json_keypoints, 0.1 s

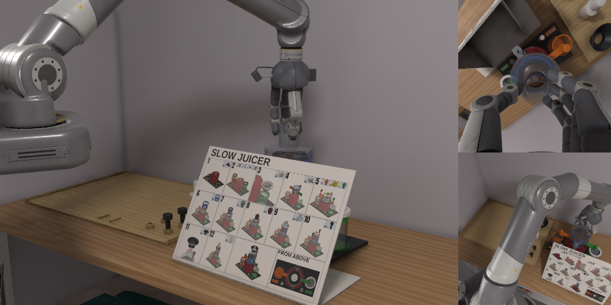R 688 114 305, 0 2 -100, 19 98 2, 50, tips 0 -33 178, 30 33 181, 0 40 180, -30 29 180. Base. Camera 63 -1300 595, 30 93 -22, 95 -31 -2
{"arm": {"points": [688.0, 110.5, 425.3, 681.1, 79.2, 304.5, 694.5, 147.8, 306.2], "thumb": [0.0, -33.5, 177.6], "index": [30.3, 32.8, 181.3], "middle": [0.0, 39.8, 180.0], "ring": [-30.3, 29.0, 180.5]}, "base": [0.0, 0.0, 0.000]}

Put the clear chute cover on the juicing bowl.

{"arm": {"points": [688.3, 110.6, 423.2, 672.8, 36.4, 301.3, 702.9, 191.0, 305.1], "thumb": [0.0, -88.5, 177.6], "index": [30.3, 119.8, 160.3], "middle": [0.0, 82.8, 180.0], "ring": [-30.3, 121.0, 160.5]}}
